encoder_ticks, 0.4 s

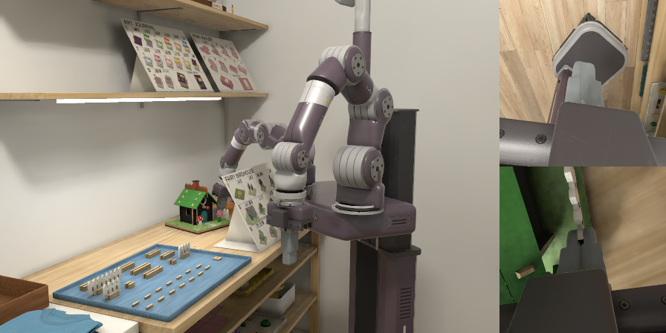R joints 84 75 0 54 9 37 -28, 141 -785 54, 12 -23 -97, -89 -46 0, 4. L joints 25 -19 60 104 0 35 3, 299 299 194, 0 0 -100, 48 -88 0, 0. Torso joints 746. Base. Camera 744 1283 550, -33 -93 -14, -94 34 -1
3008,2904,2052,2662,2153,2468,1724,4,2335,1835,2726,3230,2053,2450,2085,0,746,0,0,2048

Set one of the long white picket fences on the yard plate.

3007,2913,2053,2655,2154,2464,1724,0,2335,1834,2726,3230,2053,2450,2085,0,746,0,0,2048
